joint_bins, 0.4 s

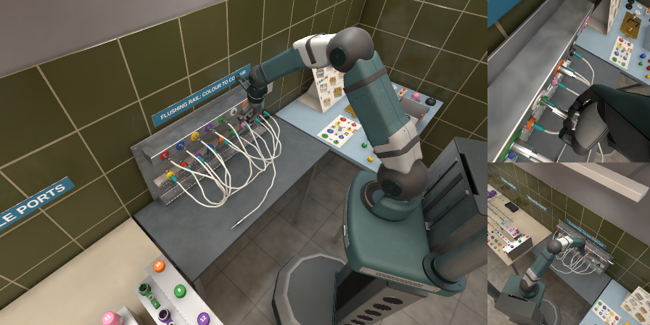R joints 33 39 91 41 98, 572 -295 261, 49 39 -78, -45 -65 -61, 0, tips 18 38 105, 19 53 107, 7 45 63. Torso joints 790. Base. Camera 335 516 983, 18 -63 -75, -96 -28 1

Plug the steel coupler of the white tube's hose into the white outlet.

128 128 127 129 128 0 128 128 128 128 128 128 128 128 128 128 128 128 128
